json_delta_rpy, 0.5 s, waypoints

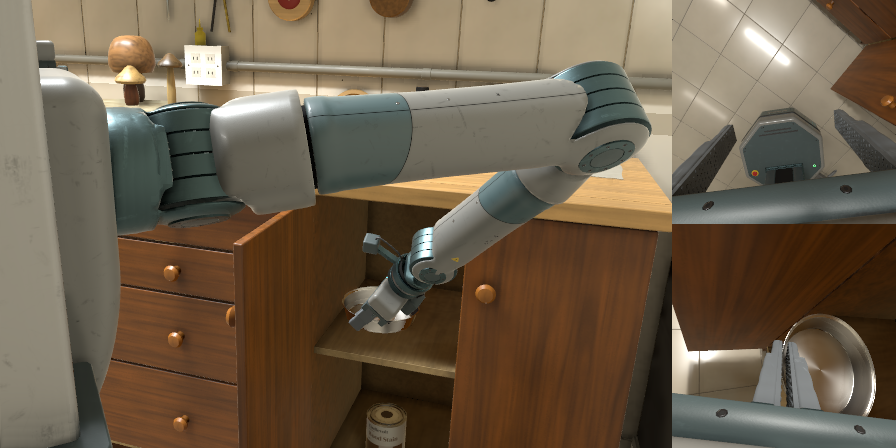R 362 -610 683, 70 9 -71, 45 -83 33, 6. L 515 -87 1002, 0 0 -100, 0 -100 0, 128. Camera -539 -92 1189, 85 -44 -30, -45 -89 2

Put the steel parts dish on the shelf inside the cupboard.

{"right": {"position": {"x": -0.4, "y": 0.0, "z": -8.7}, "rotation": {"roll": -0.2, "pitch": -0.3, "yaw": 0.0}, "grip": 0.00}, "left": {"position": {"x": -0.1, "y": -0.1, "z": -9.1}, "rotation": {"roll": -0.1, "pitch": -0.1, "yaw": 0.0}}}
